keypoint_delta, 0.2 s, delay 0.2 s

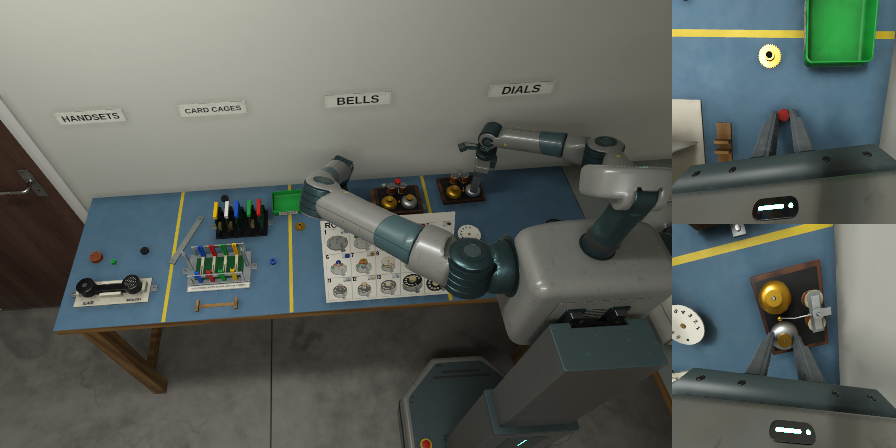R 497 1360 1139, 0 100 0, 27 0 96, 36. L -61 1405 1036, -20 98 -5, -24 0 97, 21. Base. Camera 1421, -2 81 58, 100 2 0

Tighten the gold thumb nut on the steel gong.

R500499500544501507457501495 L500500500505501480495501520 B500500500
